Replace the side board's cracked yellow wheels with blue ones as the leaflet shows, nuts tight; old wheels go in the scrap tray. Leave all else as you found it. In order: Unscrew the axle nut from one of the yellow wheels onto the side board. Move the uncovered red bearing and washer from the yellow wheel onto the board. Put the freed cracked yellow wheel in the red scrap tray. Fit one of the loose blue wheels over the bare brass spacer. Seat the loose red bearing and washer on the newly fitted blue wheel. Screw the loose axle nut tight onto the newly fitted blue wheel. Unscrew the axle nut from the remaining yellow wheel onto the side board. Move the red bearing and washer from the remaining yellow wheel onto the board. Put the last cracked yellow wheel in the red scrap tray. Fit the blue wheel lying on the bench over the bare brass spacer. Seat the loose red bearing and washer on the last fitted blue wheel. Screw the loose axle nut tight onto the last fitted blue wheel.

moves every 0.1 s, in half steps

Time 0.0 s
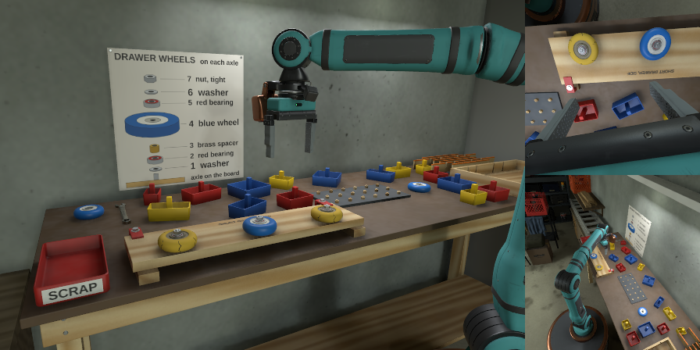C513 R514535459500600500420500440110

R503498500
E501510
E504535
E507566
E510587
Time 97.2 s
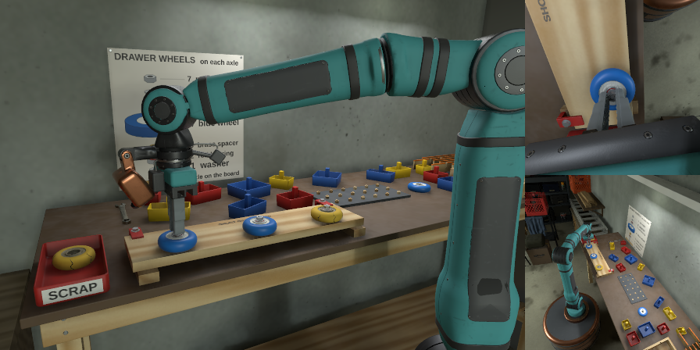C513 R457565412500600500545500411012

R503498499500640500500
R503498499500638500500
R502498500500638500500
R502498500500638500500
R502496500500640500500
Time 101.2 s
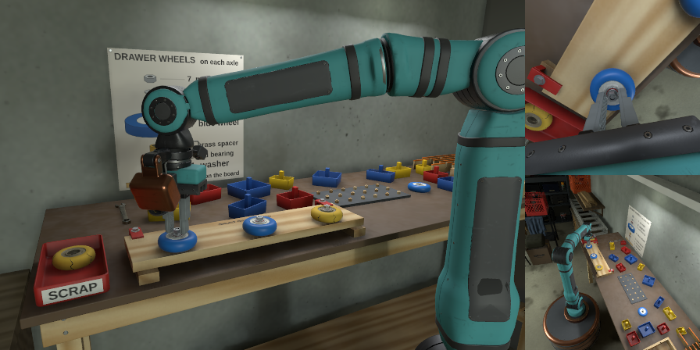C513 R457565412500600500600500492019

R502498500500362500500
R502498500500360498500
R502498498500360498500
R503496499500364500500
R503496500500390500500
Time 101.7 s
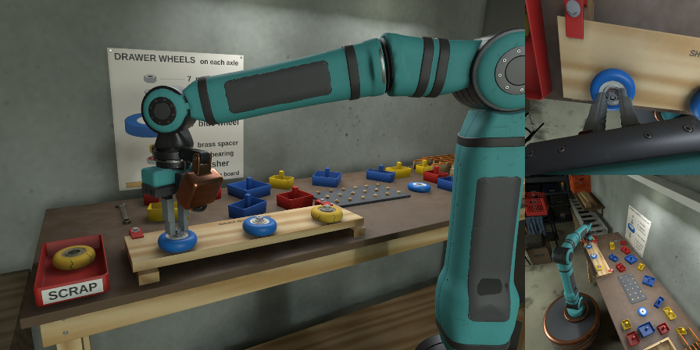C513 R457565412500600500560500580019

R503498500500422500500
R503498501500456500500
hold
hold
R502496499500500500481
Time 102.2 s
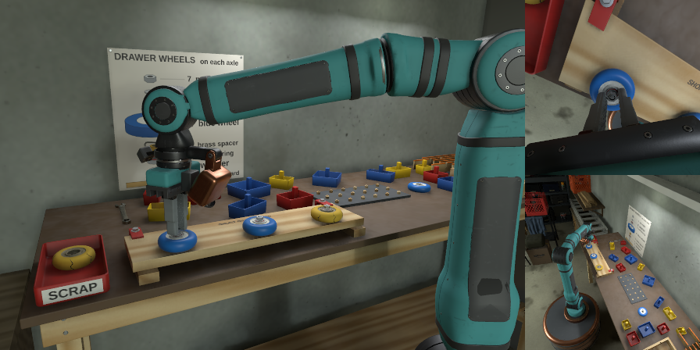C513 R457565412500600500536500593019

hold
R502498499
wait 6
R502500499
hold
hold
R502500499500516500500
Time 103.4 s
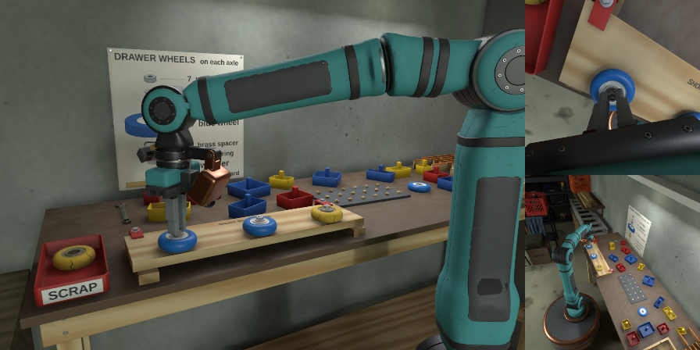C513 R457565412500600500536500593012

R502500499500536500500
R502500499500574500500
R502500499500606500500
R502500499500630500500
R501500499501638501500
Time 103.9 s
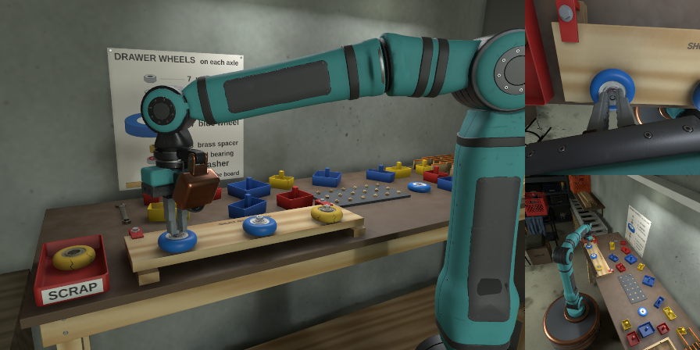C513 R457565412501600500580500561012

R503500500500640503500
R503500499499640502500
R502500499500642502500
R502500500500642500500
R502500500500642502500
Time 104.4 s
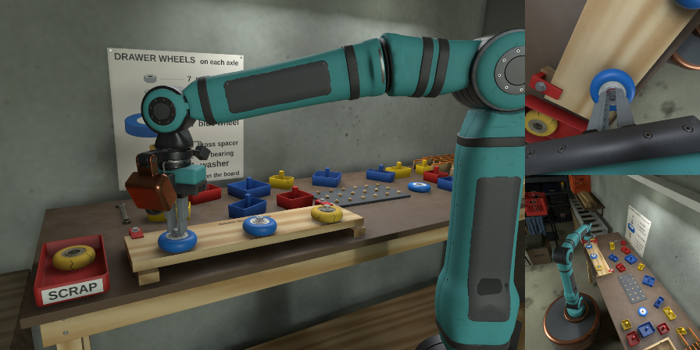C513 R457565412500600500593500463012

R502500499501640502500
R502500499501640502500
R501500499500640500500
R501500498500640500500
R500500500499642502500
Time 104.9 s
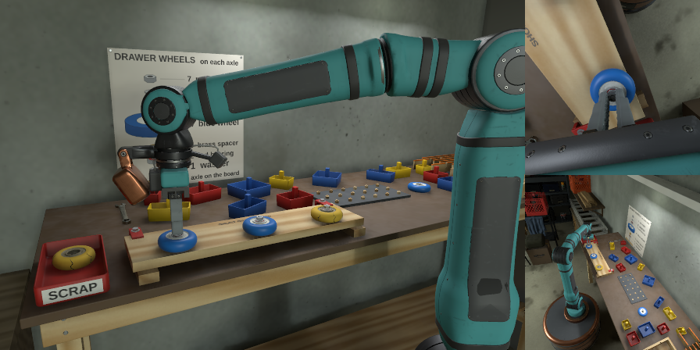C513 R457565412501600500517500401012

R502500500502642502500
R502500500502642502500
R502500500500640500500
R502500499500640500500
R502498499500640500500
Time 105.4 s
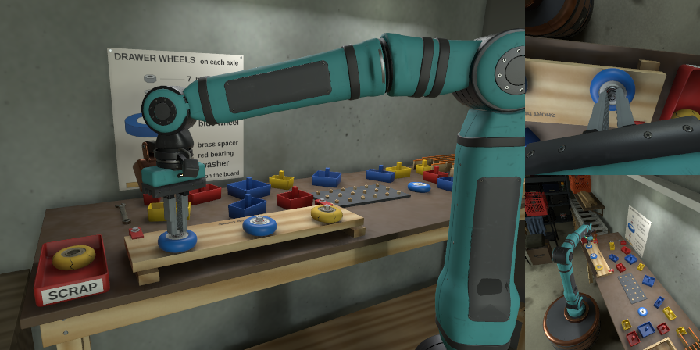C513 R457565412500600500424500435012

R501498498500642500500
R502498501500642500500
R502498501500640500500
R502498500500640500500
R502498500500636500500
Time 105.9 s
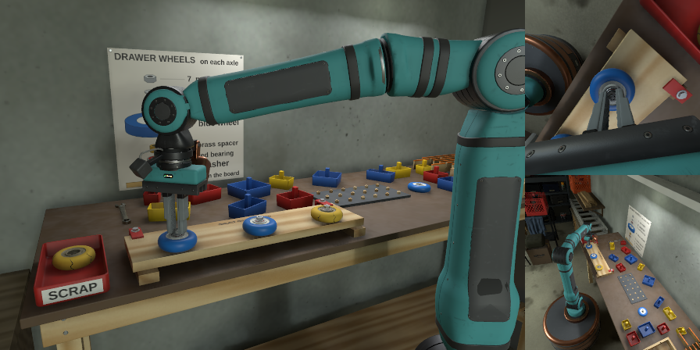C513 R457565412500600500405500532012

R502498499500612500500
R502500499500580500510
R503500500500544500507
hold
hold
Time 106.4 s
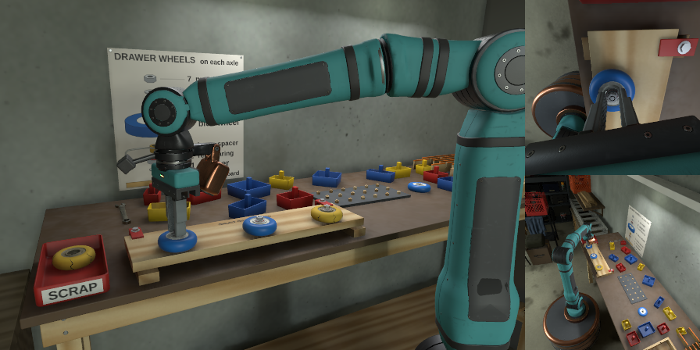C513 R457565412500600500437500578019

R503496500500498500500
R503496500500484500500
R501496498500462500500
R501498498500426500500
R503498500500394500500
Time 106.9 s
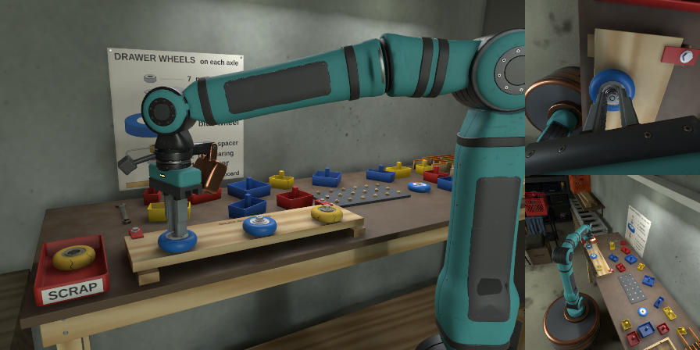C513 R457565412500600500424500565019

R503498500500372500500
R503496501500364500500
R502496499501360502500
R502498500500360502500
R504498498500360502500
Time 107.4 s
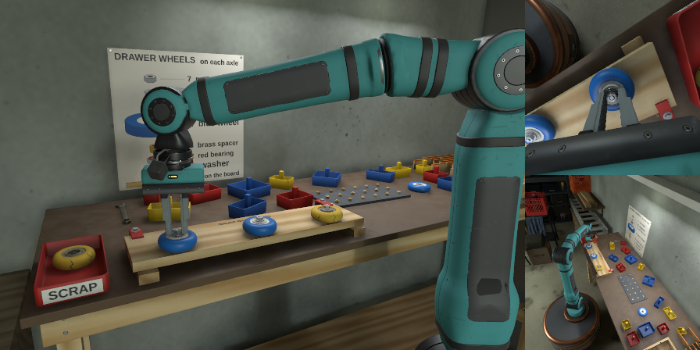C513 R457565412500600500404500472019

R504498499500360500500
R503496499500360500500
R503496500500360500500
R503498500500362500500
R503498501500362500500
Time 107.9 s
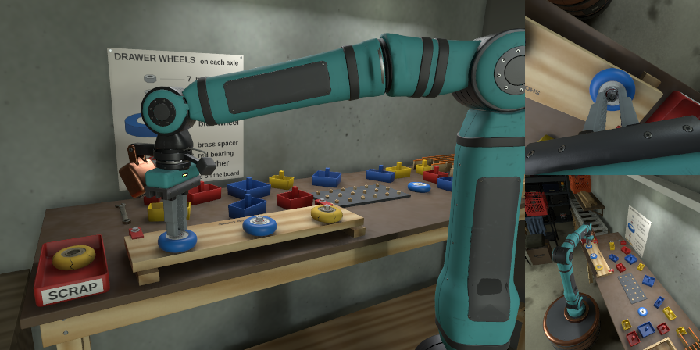C513 R457565412500600500474500403019

R502498499500362500500
R502496500500360500500
R502496498500360500500
R503496499500360500500
R503498499500360500500
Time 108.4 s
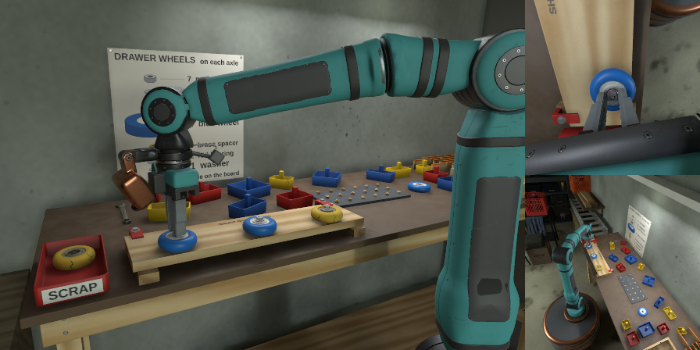C513 R457565412500600501569500428019

R503498500500360500500
R503498501499360498500
R503498501499362498500
R502498500500362500500
R502498500500360500500
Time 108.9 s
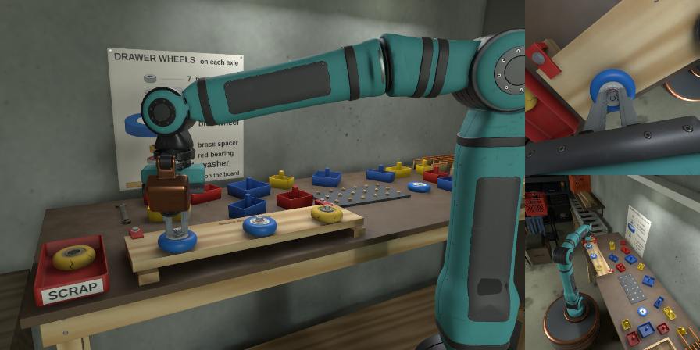C513 R457565412500600500598500522019

R502496498500360500500
R503496499500366500500
R503496500500390500500
R503498500500420500500
R503498501500456500500
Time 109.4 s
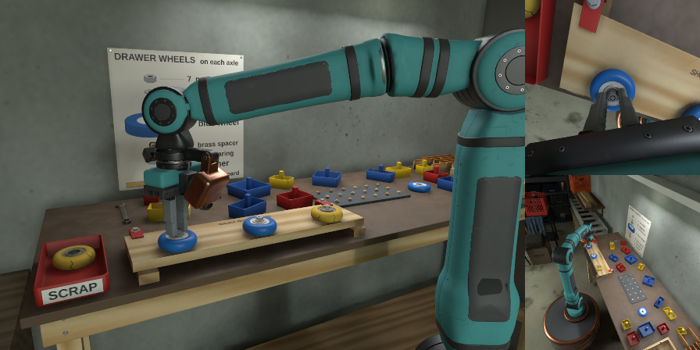C513 R457565412500600500544500590019

hold
hold
R502496499500500500481
hold
hold
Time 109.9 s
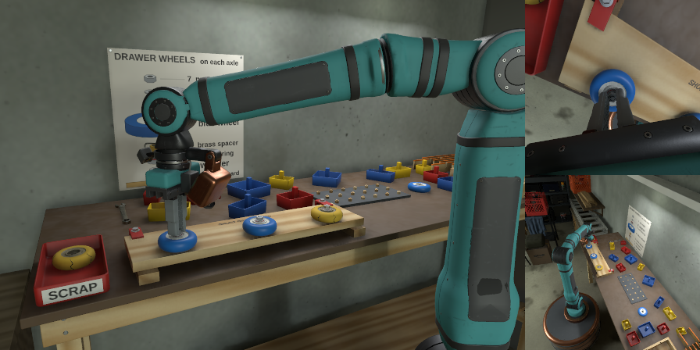C513 R457565412500600500536500593012

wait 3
R502498499500516500500
R502498499500536500500
R502498499500574500500
R502498499500606500500
R502498499500628500500
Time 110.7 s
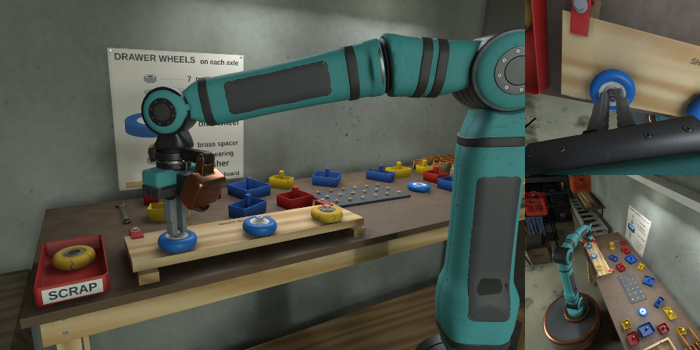C513 R457565412500600500567500574012

R501498499500636500500
R503498500500638500500
R503498499499640502500
R502498499500640502500
R502498498500640502500
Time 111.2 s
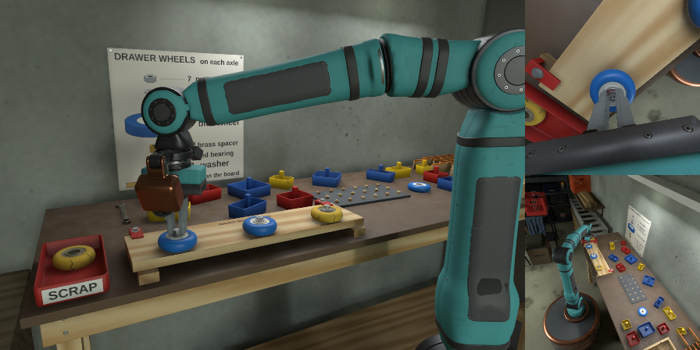C513 R457565412500600500598500482012

R502498500500640502500
R502498499501640502500
R502498499501640502500
R501498499500640500500
R501498498500640500500
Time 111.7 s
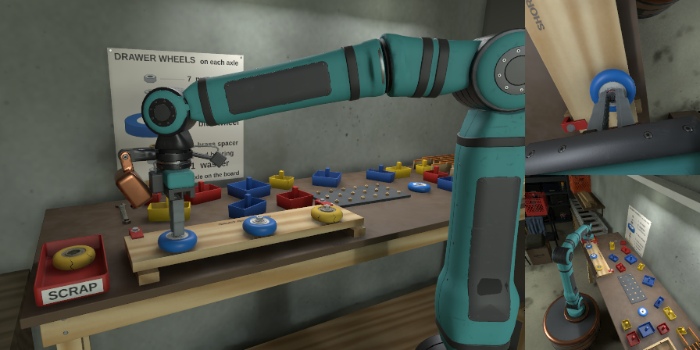C513 R457565412500600500535500406012

R500496500500638500500
R500496500502638502500
R500496500500640502500
R500496500500640502500
R500496500501640502500
